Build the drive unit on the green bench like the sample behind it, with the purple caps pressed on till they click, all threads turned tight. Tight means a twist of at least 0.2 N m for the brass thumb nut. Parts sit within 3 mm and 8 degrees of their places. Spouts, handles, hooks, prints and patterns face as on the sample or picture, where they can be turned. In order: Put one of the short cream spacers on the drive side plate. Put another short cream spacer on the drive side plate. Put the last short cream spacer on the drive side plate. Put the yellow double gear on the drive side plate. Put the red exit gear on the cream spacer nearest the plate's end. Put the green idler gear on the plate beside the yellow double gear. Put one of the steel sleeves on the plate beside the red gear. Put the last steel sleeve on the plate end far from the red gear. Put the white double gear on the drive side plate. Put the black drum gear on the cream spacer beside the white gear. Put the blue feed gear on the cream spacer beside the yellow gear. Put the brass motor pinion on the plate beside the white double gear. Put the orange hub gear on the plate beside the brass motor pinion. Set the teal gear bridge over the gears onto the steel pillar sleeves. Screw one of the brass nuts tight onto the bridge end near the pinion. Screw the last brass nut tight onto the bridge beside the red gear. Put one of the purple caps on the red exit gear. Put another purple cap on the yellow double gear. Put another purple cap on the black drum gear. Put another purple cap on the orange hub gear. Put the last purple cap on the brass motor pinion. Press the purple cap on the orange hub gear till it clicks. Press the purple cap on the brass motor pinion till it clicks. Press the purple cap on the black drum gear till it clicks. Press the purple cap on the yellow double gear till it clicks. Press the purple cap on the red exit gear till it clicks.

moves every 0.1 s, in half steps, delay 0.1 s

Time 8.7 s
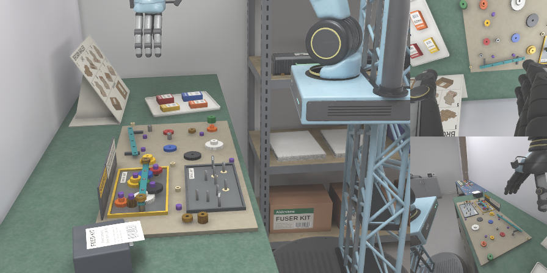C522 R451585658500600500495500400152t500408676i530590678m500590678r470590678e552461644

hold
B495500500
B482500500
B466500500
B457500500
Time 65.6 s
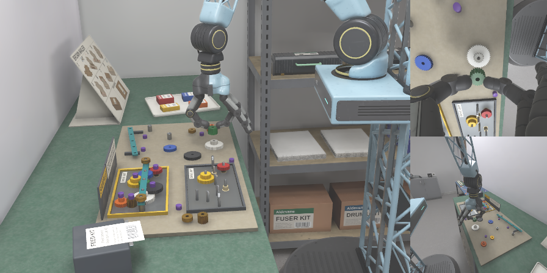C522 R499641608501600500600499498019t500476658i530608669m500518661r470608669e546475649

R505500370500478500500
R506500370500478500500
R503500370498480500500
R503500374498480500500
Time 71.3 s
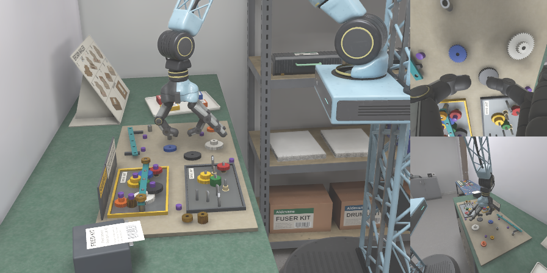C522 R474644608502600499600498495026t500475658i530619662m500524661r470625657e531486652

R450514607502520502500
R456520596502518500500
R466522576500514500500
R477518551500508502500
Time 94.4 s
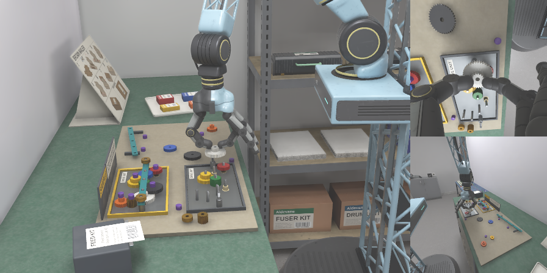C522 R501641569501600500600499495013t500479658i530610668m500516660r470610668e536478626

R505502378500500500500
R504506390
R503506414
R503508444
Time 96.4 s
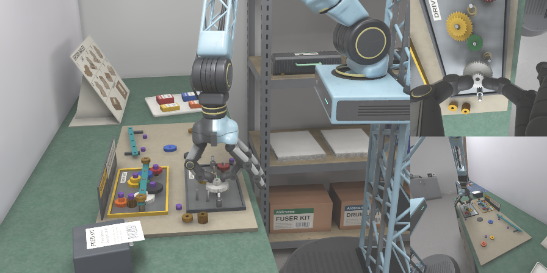C522 R502648534501600500600499495013t500479658i530610668m500516660r470610668e525489603

R500524502
R500516500
R500510500
R500504500
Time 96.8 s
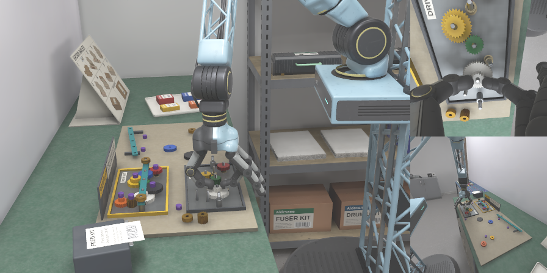C522 R502653534502600500600498495013t500479658i530610668m500516660r470610668e523492600

hold
hold
Rt500501499m500498499
R500498500t500500499m500499500
R500496500t500499500m500501500
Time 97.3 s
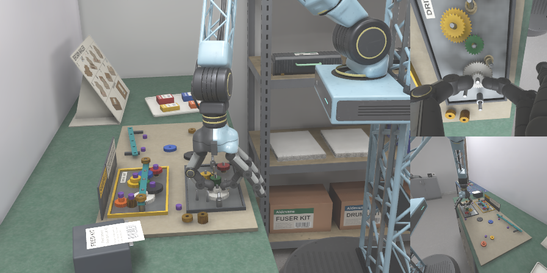C522 R502654534501600500600499495013t500479658i530610668m500516660r470610668e523492600

Rt500499500
R500494500t500498500m500502500
R500490502t500496500i500507496m500505500r500507496
R497480514500498500500t500493500i500511493m500508500r500510493
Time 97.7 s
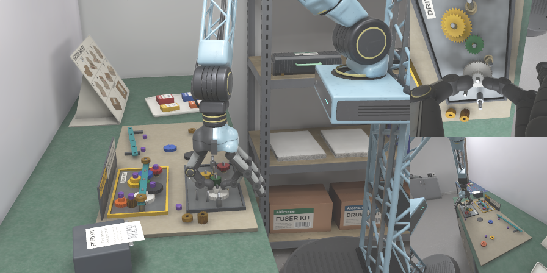C522 R502653534501600500600499495015t500478658i530610668m500517660r470610668e523492600

R492474530500496500500t500491500i500511492m500511500r500510492
R483468555500494498500t500489501i500507494m500512500
R475470579500490498500t500490501m500511500r500509492
R468478602500488498500i500503497
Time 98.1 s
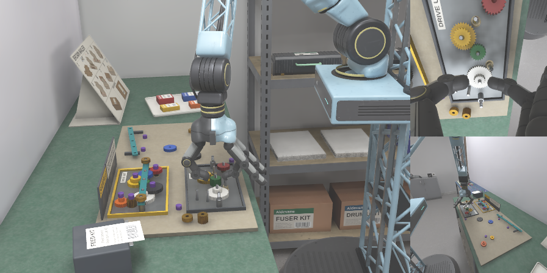C522 R501648540502600500600498498035t500470658i530621660m500528660r470617664e525488607

R465486614500486500500i500503497
R463492620500486500500t500499500i500503497r500504496
R465498620500486498500t500500499i500504496e511494583
R463504618500488498500t500500499
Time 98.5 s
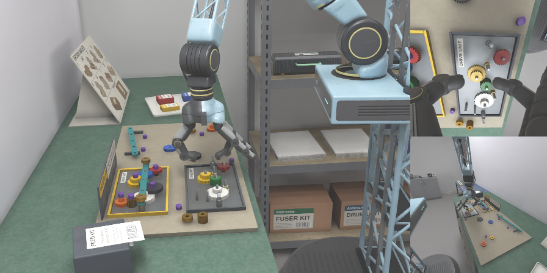C522 R493644563502600500600498508048t500463659i530622660m500535660r470623658e527485626

R463510616500488500500r500502498
R468516608500488500500i500503497r500503497
R473522593502490500500
R480522565502492500500
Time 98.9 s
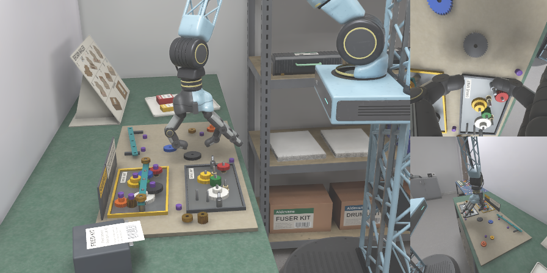C522 R486646588503600500598497517048t500463658i530621660m500535660r470621660e529486643

R488516539r500503497
R495506518502498500500i500503497
hold
Rr500503497
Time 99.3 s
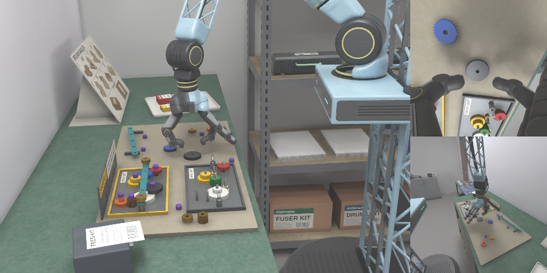C522 R483650598503600501598497521048t500463658i530620661m500535660r470620661e528489649

Ri500503497
R500502500r500503497
R500508500i500503497r500503497
R500516500i500503497r500503497
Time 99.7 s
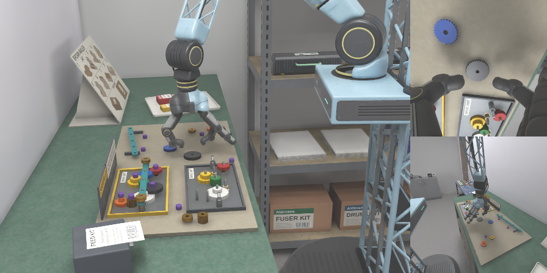C522 R483650598503600501598496521048t500463658i530619662m500535660r470618662e528489648

R500522500i500506494r500503497
R500528500
R500526498r500505496
R500520500
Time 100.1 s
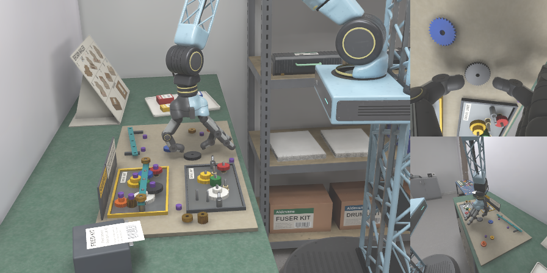C522 R483654598504600501598496521048t500463658i530618663m500535660r470616665e525491647

R502512500r500505496
R502506500r500505496
R500502500r500504496
hold
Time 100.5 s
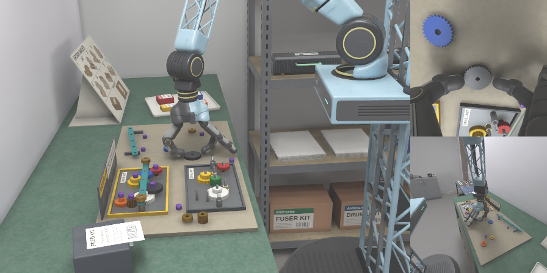C522 R483657598503600501598496521048t500463658i530619662m500535660r470621660e523493646

Rr500504496
R500500500
Rt500501500m500498500r500504496
Rt500504500m500495500
hold
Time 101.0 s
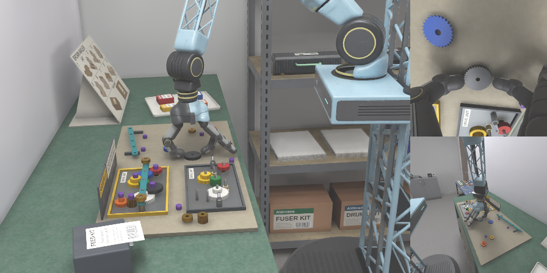C522 R483657598503600501598497521047t500464658i530619662m500534660r470621661e523493646

Rm500495500
Rt500504500m500495500
Rt500502500m500498499
Rt500503499i500503498m500496498r500502499
R500494500i500501500r500499501
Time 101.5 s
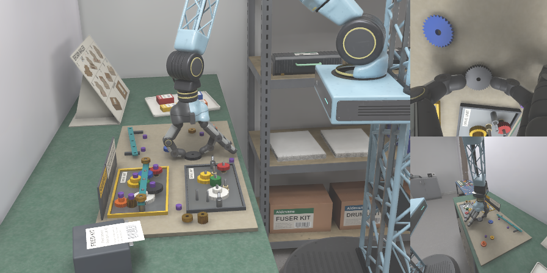C522 R483657598503600501598497521041t500466658i530619662m500531661r470620661e523493646

R502486498i500499501r500498502
R505476490i500497502r500496503
R511468477498502500500
R521460453500506500500i500498501r500497502
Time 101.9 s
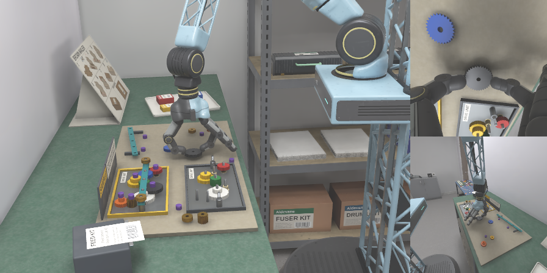C522 R484654596503600501598497521041t500466658i530617663m500531661r470617663e524491646

R530458432500506500500i500495503r500496503
R539460410500508500500i500494504r500495503
R544464400500508498500i500494504
R546472395500508498500r500497502
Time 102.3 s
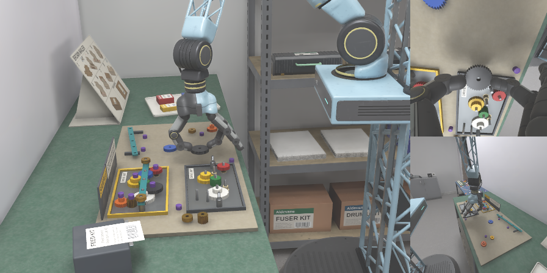C522 R491645581503600501599497515041t500466658i530612667m500531661r470612667e529485639

R546482394500510500500r500498502
R546492396500510500500
R546498398498508498500
R541508406498508498500r500501499
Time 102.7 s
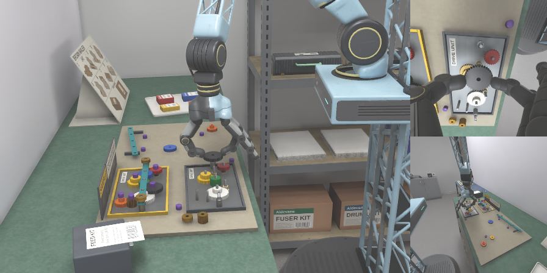C522 R501642558503600501600497509041t500466658i530610668m500531661r470610669e531482624

R537514420500508500500
R527514443
R516512465498502500500r500499500
R505506486
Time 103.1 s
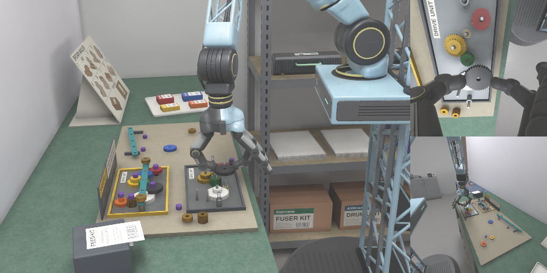C522 R507645543503600501600497504041t500466658i530609668m500531661r470611668e529484610

hold
hold
hold
R500508500
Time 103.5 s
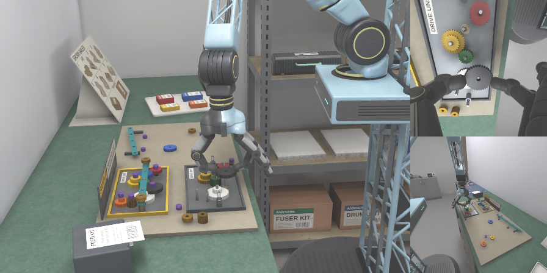C522 R508645542503600500600497504041t500466658i530609668m500531661r470609668e528485609

R498514500
R498516500
R498512500
R500510500
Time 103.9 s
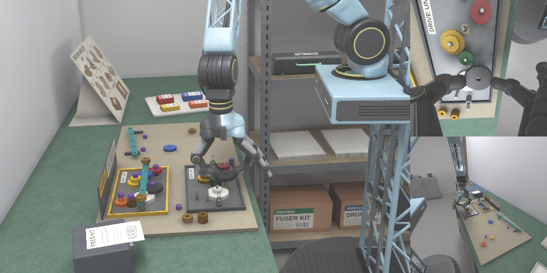C522 R507648542504600500600496504041t500466658i530609668m500531661r470609668e527487608

R500510500
R500508500
R500508500
R500514500
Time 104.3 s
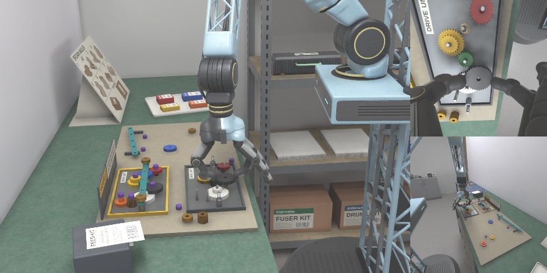C522 R507650542504600500600497504041t500466658i530609668m500531661r470609668e526488607

R502518500
R502516500
R500510500
R500504500
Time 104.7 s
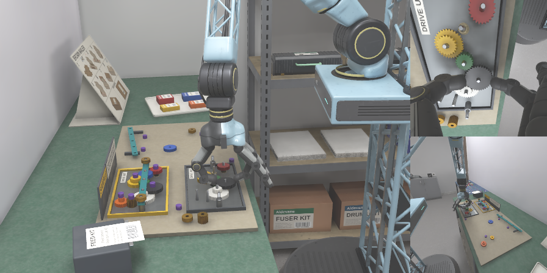C522 R507653542504600500600496504041t500466658i530609668m500530660r470609668e524489605

hold
hold
Rt500502499m500498499
Rt500500499m500499500
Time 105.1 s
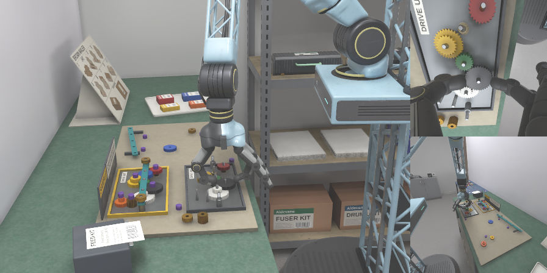C522 R507654542503600500600497504041t500466658i530609668m500531660r470609668e524490605

Rt500499500m500501500
hold
Rt500498500m500502500
Rt500497500i500507495m500504500r500507495
Ri500511492m500503500r500511492
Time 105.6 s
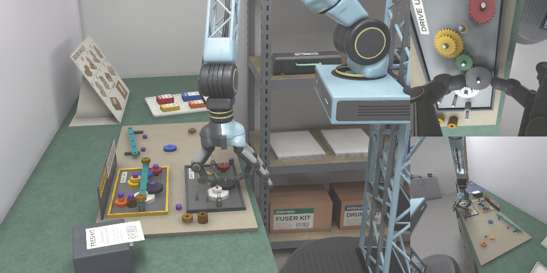C522 R507653542503600500600497504044t500465658i530610668m500532661r470609668e524490605

Ri500512491r500511492
R500498500i500508493r500508494
R500492500i500505496r500506496
R496484508500502500500
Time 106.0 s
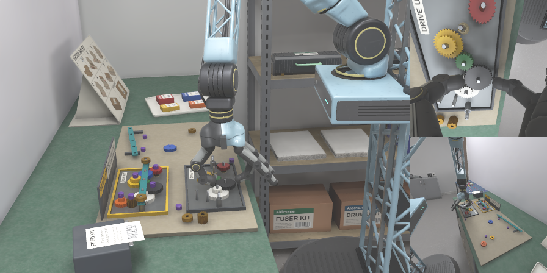C522 R507653542503600500600497504048t500463658i530622659m500534661r470622659e524490605

R489476517500504500500i500502499
R478472539500508500500
R462474562500512500500r500502498
R449482585500518500500
